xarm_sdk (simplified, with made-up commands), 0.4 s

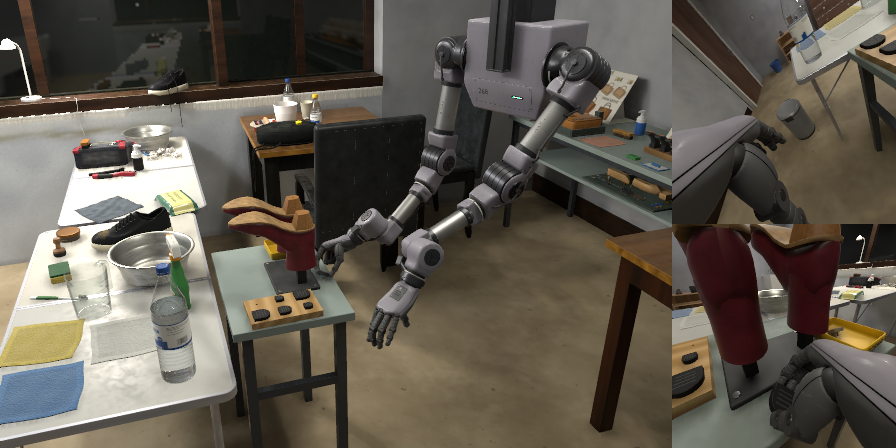R 503 -308 25, 56 22 -79, 37 -93 0, 30, tips 12 24 124, 22 69 125, 5 70 125, -11 40 61, -27 38 55. L 610 125 69, 0 0 -100, -100 0 0, 96, tips 15 12 123, 26 -105 124, 5 -106 125, -16 -106 122, -40 -102 103. Base. Camera 1492 1098 958, -54 -74 -41, -80 60 -2
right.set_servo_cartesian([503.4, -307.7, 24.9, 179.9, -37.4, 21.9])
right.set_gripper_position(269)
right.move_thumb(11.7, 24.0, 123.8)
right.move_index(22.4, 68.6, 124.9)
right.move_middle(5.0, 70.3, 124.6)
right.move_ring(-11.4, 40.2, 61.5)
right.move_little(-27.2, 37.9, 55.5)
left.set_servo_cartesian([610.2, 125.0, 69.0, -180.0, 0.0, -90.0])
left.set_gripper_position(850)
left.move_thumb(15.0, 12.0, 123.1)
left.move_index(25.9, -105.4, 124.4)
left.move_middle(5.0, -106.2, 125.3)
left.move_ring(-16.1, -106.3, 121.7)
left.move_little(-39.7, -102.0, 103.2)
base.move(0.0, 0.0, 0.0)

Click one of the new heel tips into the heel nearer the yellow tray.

right.set_servo_cartesian([503.1, -308.5, 45.1, 179.8, -37.3, 22.0])
right.set_gripper_position(138)
right.move_thumb(21.7, 68.9, 101.8)
right.move_index(20.4, 44.0, 116.5)
right.move_middle(5.0, 45.8, 114.3)
right.move_ring(-11.5, 41.3, 57.2)
right.move_little(-27.2, 39.0, 52.2)
left.set_servo_cartesian([610.1, 125.0, 69.0, -180.0, 0.0, -90.0])
base.move(0.2, 0.0, 0.0)
